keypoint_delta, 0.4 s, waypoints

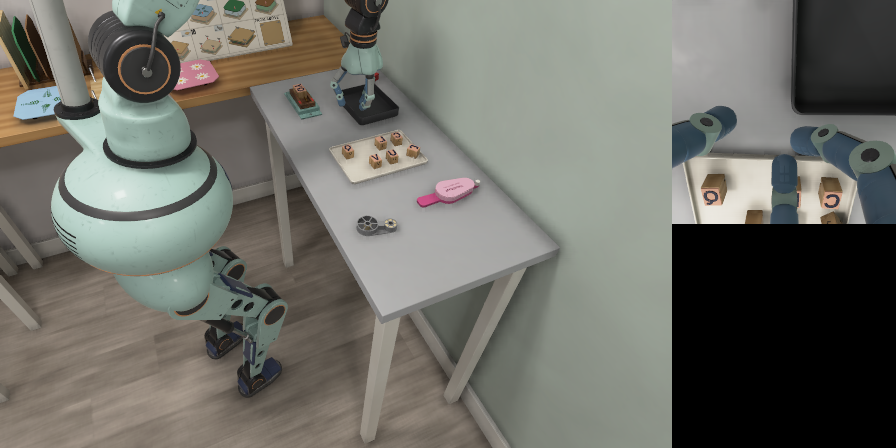R 63 591 973, 0 100 1, 100 0 -7, 31, tips 0 -43 147, 12 7 147, -11 7 147. Base. Camera 1469, 1 73 69, 100 -1 0

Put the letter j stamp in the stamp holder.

R614506397504500521501499476t500500500i500500500m500500500 B500500500
